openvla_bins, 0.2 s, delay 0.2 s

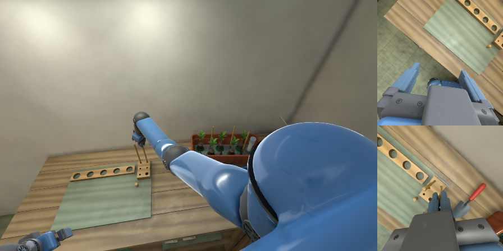R -274 106 953, -22 61 76, 52 -59 62, 8. L -447 386 529, -26 43 86, 78 -43 45, 94. Base. Camera 956, 0 -73 -68

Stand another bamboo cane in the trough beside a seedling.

143 113 116 128 134 134 0 128 128 128 128 128 128 255 128 128 128
